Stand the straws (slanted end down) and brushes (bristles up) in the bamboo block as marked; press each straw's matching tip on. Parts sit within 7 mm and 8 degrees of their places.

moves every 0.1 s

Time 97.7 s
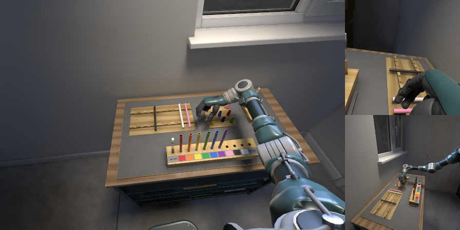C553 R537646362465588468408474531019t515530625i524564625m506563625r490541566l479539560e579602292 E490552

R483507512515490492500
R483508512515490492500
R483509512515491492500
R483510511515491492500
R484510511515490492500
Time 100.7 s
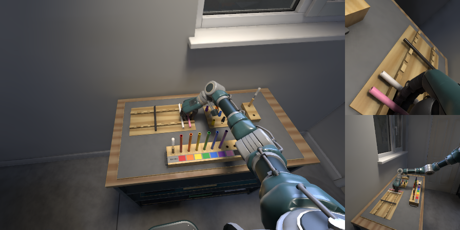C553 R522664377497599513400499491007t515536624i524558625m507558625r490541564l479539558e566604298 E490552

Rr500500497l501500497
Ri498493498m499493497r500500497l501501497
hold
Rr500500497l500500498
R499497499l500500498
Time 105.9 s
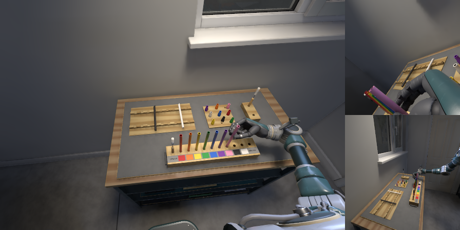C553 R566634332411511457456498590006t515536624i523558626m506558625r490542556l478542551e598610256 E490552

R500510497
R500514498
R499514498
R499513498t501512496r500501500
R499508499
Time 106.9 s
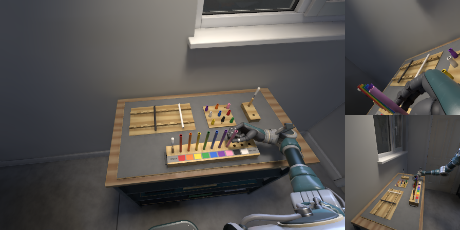C553 R566642332411511457456498590007t515536624i524557625m506557625r490543556l478542551e595612259 E490552

Rt500499500i500501500m500501500
R498500500t500499500i499502500m500502500
Rt500499500i499502500m500502500
R499498501t500498500i500502500m500503500
R505492504t500496500i500504500m500504500
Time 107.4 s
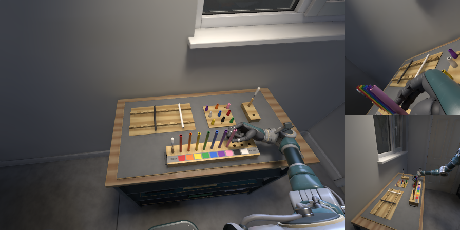C553 R566642333411511457456498590013t515533624i523560625m506561625r490543556l478542551e595612260 E490552

R511486508501500500500r500499502l500499501
R508484515505497498500r500500504l501497503e504487523
R500485521509494495500i501501500r500498506l500499504
R489489523512493493500r500499503l501499503
R479496521513492492500r500500502l501499505
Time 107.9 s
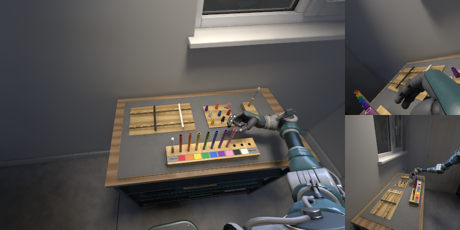C553 R566636343416523451448489585018t515530624i524564625m506563625r490541561l478540555e595607271 E490552

R474500518514491492500r500500502
R473500516514491492500l500500504
R471501515515491492500r500500502
R470501514515491492500r500500502
R469501513514491492500
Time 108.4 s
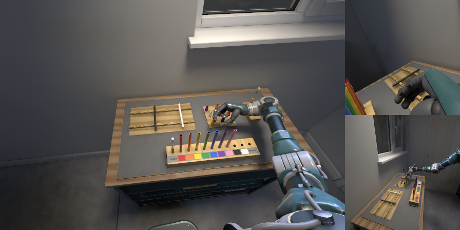C553 R552638352430549448432477570018t515530624i524564625m506563625r490541565l478539559e588605283 E490552

R467502512514491492500r500499501
R466503511515492493500r500499501
R465503509515492493500
R464503508514491492500
R463503508514491492500
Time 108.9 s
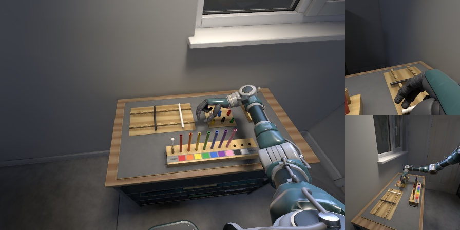C553 R534641358447571453418472551018t515530624i524564625m506563625r490540566l478539560e580605289 E490552

R463504508515491492500
R463505507515491492500e486498510
R462505506514492493500
R462507506514492493500
R462507506514491492500
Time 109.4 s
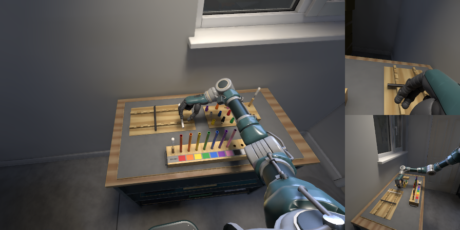C553 R515645363465588468408474530018t515530624i524564625m506563625r490540566l478539560e572606294 E490552

R462507506515491492500
R462508506515491492500
R462509505514491493500
R462510506514491493500
R463511506515492492500
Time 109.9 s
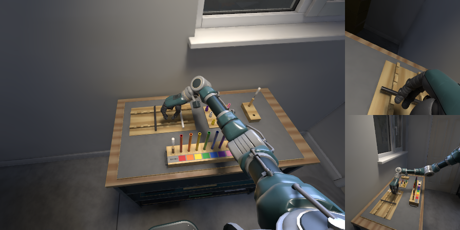C553 R495650367482598488402483508018t515530624i524564625m506563625r490540566l478539560e560605299 E490552

R464512506515492492500
R465511506514491493500
R469510506512492494500
R473509505511494494500
R480507503509495496500
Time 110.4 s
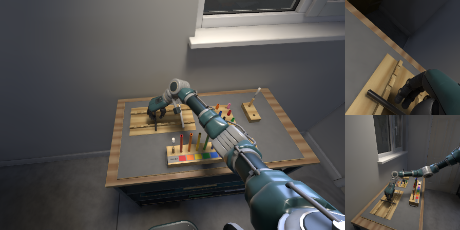C553 R481656371494600508400495493018t515530624i524564625m506563625r490540566l478539560e548604302 E490552

R486504502506497497500
hold
R497500499501499500500
hold
R499499498500500500500
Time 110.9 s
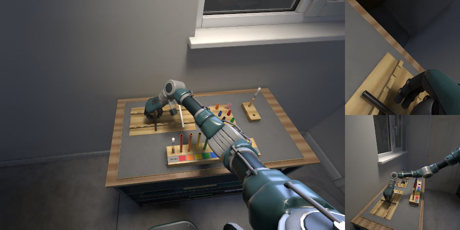C553 R477657372496599513401498489018t515530624i524564625m506563625r490540566l478539560e545604302 E490552

hold
hold
R500508499
R500515498500501500500
R500517498
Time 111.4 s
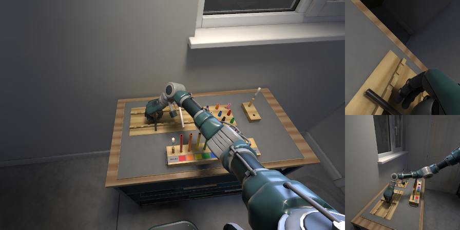C553 R477661372497599513400498490018t515530624i524564625m506563625r490540566l478539560e545604302 E490552

R500513498
R499507499
hold
hold
hold
Rt500505500i500495500m500495500
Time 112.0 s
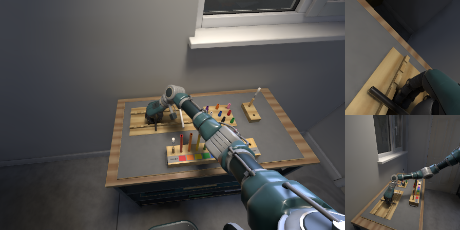C553 R477664372497599513400498490018t515530624i524564625m506563625r490540566l478539560e543605302 E490552

hold
Rt500505500i500494500m500495500
Rt500505500i500494500m500495500
Rt500500499i500494500m500495500
Rt500504499i499498499m500499499
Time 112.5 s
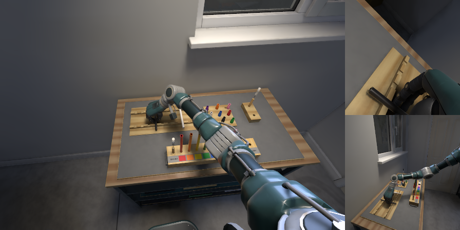C553 R477664372496599513400498490008t515533625i525557626m506557626r490540566l478539560e543605302 E490552

R500500498t501510497i499497498m500497498r500500498l501500498
Rt501515495i498495497m500496497r500500497
Rm500495497l501500497
Ri499493498m499493497r500500497
Rr500500497l501500498
Rl500500498
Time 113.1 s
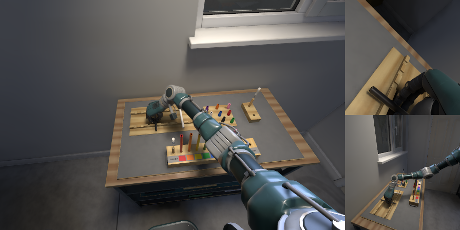C553 R477664372497599513400498490006t515536624i524557626m506557625r490540561l479539556e544605301 E490552

Rr500500497l500500498
R500494499
R501483498m500494497r500501497l500501498
R509474497497503502500
R522470493492506505500
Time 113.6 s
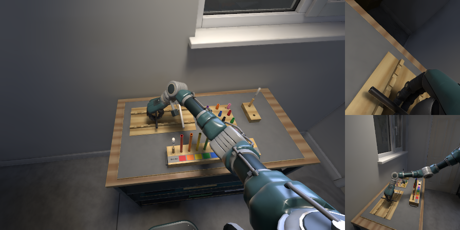C553 R480656371495599510400495493006t515536624i524557626m506557625r490541558l478540553e547605301 E490552

R532471491488509507500t502513496r500501498l500501498e532499496
R536475490486510508500
R537478490486510509500
R538480490486510509500r499502499l500501499
R539481491487510508500
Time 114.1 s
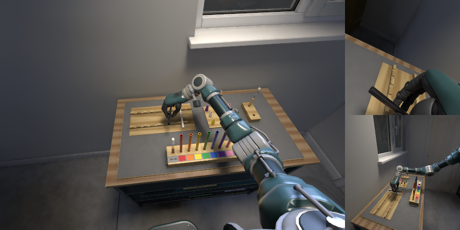C553 R500644366479597487403480514006t515536624i524557626m506557625r490543556l478542551e564606297 E490552

R540483491486510508500
R540485491486510509500
R540485491486510509500
R541487491486510508500
R541488491487510508500
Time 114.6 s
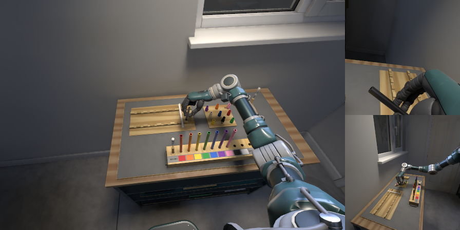C553 R521636361459586470412472538006t515536624i524557626m506557625r490543555l478542550e577606290 E490552

R540489491487509508500
R540490490486509508500
R539491490486510508500
R538492489486510508500
R537493488486510508500
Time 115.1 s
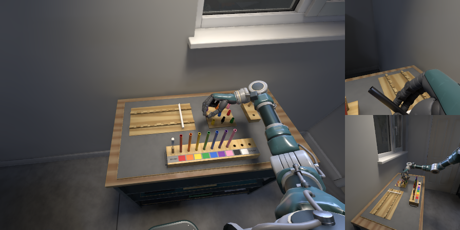C553 R542631356440569459425471560006t515536624i524557626m506557625r490543555l478542550e587605283 E490552

R536494487487510509500
R534495486487510509500
R532495485486510508500e516497485
R530496484486510508500e516497483
R529497483487510508500
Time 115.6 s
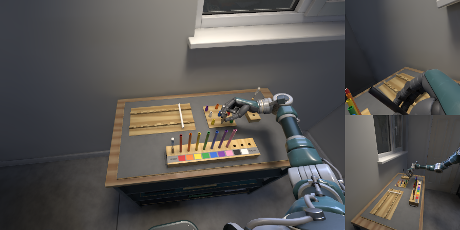C553 R560628349423547457443478579006t515536624i524557626m506557625r490543555l478542550e595604273 E490552

R526498481487509508500
R523498479486509509500
R520499477486510509500
R518500476487510508500
R515500476488509508500
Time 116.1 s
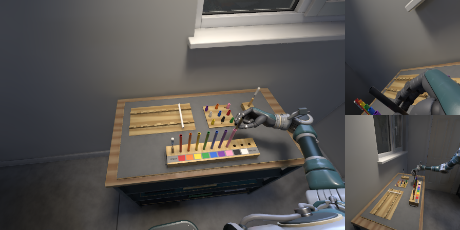C553 R572627338410523464461491592006t515536624i524557626m506557625r490543555l478542550e601606259 E490552

R512501478489508507500i498493497
R508504483491506506500
R504508488494504504500
R502508493496502502500
R500504496
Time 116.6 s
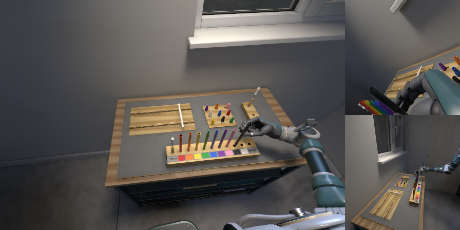C553 R576629332405511470469500595006t515535624i524557625m506557625r490543555l478542550e602607249 E490552

R499500498500500500500
hold
R499499499
R499502500
R498508502502500499500
R498510502
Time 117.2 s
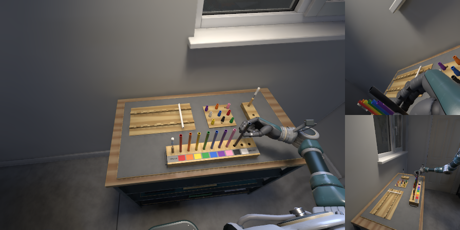C553 R576631333405512470469499595006t515535624i524557625m506557625r490543555l478542550e602608250 E490552

R498509501
R499506499
hold
hold
hold
R499503498
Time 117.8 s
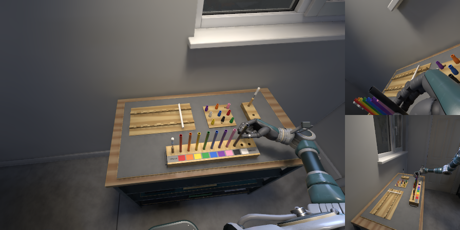C553 R575634333405513470469499595006t515535624i524557625m506557625r490543555l478542550e601609251 E490552

R499508497
R499512497
R499514498
R499514499
R499511499
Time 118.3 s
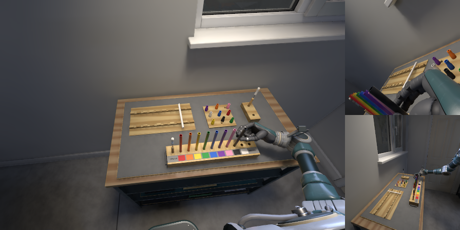C553 R575641333405512470469499595006t515535624i524557625m506557625r490543555l478542550e598610254 E490552

R499506498
hold
R499499499
hold
Rt501510497i499495498m500496498
Rt500503499i500498499m500499499
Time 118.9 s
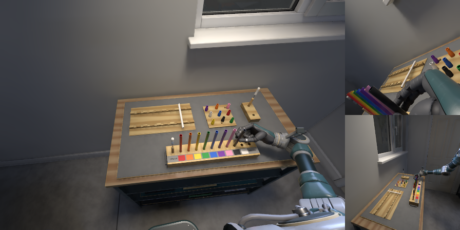C553 R575643333406513470469499595006t515535624i524557625m506557625r490543555l478542550e598611255 E490552

R499499500t500499500i500501500m500501500
R499500500t500499500i500501500m500501500
R499500500t500498500i500502500m500502500
R498500500t500498500i500502500m500503500
R499498501t500496500i500504500m500504500
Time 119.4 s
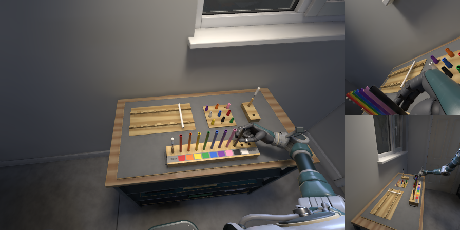C553 R575643334406513470469499595012t515533624i524559625m506560625r490543555l478542550e597611256 E490552

R506492503t500498500i500504500r500498502l501499502
R513486507501499499500m500502500r500499504l500499503
R512483514505497497500r500498507l501498506
R506485520509494495500m500501500l500499503
R496490522511491493500r500500503
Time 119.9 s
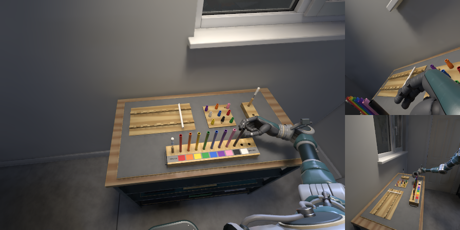C553 R580637340408518466465494593018t515530624i524563625m507563625r490541562l478540556e598606265 E490552

R487496521513490491500r500500502l500500502
R483500519514490491500r500500502
R481500518514490491500r500500502
R480500516514490491500r500500502l501500502
R479501515514490491500
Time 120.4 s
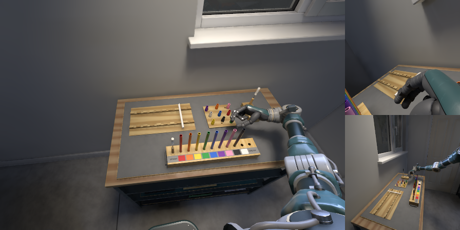C553 R572638350420542458446480582018t515531624i524563625m507563625r490541565l478540558e593601281 E490552

R477502514514490491500r500499501
R476501513514490491500l500499501
R475501512514490491500
R473502511513490492500
R473503510513490492500l501500500e491496511
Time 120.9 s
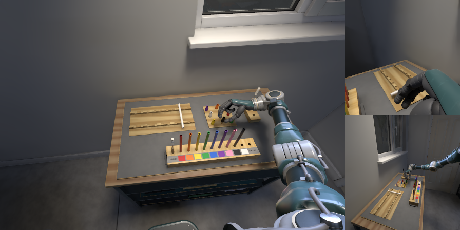C553 R560640358437565458428471563018t515531624i524563625m507563625r490540566l478539560e587600289 E490552

R472504509514490491500
R472504508514490491500
R471504508514490492500
R471505508514490491500
R470506507514490491500
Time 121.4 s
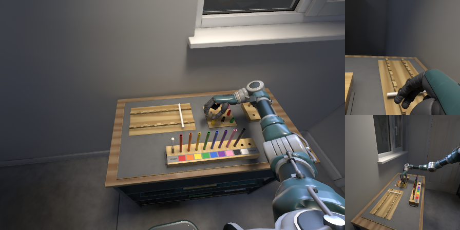C553 R546644364456584467413471541018t515531624i524563625m507563625r490540566l479539559e582600293 E490552

R471507507514490492500
R471507507514490492500
R471508507514491491500
R470509506513490491500
R471510507513490492500
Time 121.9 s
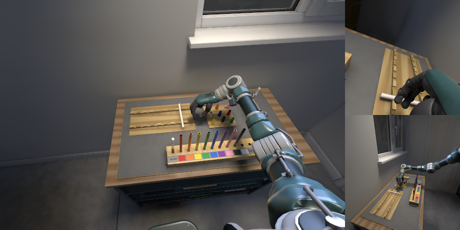C553 R532648368474595482405478520018t515531624i524563625m507563625r490540566l479539559e575602295 E490552

R471510508514490492500
R472511508514490491500
R473511507514490492500
R476510507512491493500
R480508506510493494500
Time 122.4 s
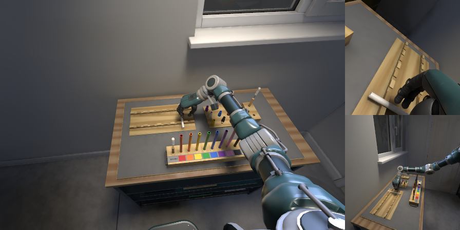C553 R517655374492600505400492496018t515531624i524563625m507563625r490540566l479539559e568603298 E490552

R485506504508495495500
R490505502506496496500
R494502500
hold
hold
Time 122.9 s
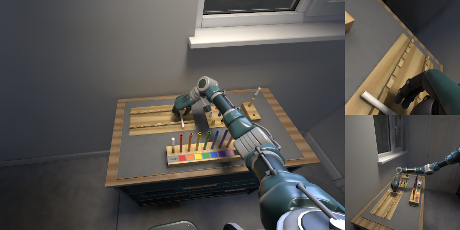C553 R513657377497599513401498490018t515531624i524563625m507563625r490540566l479539559e565603299 E490552

R500507498
R500515498501501500500
R500517498
R500513499500501500500
R499507499
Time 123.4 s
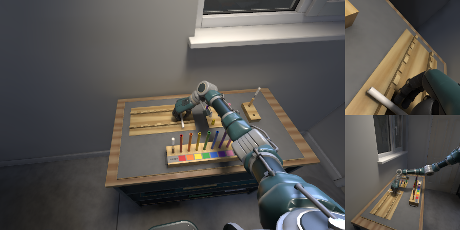C553 R513663376497599514400498491018t515531624i524563625m507563625r490540566l479539559e563604299 E490552

R499501498
hold
hold
Rt500503500i500498500m500498500
Rt500505500i500495500m500495500
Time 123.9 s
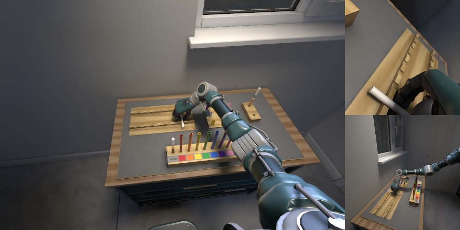C553 R513664376497599513400498491016t515532624i524562625m507562625r490540566l479539559e563605298 E490552

hold
R499499499t500504500i500495500m500495500
Ri500495500m500495500
Rt500501500i499499500m500499500
Rt500506498i499498499m500499499r500500499l500500499
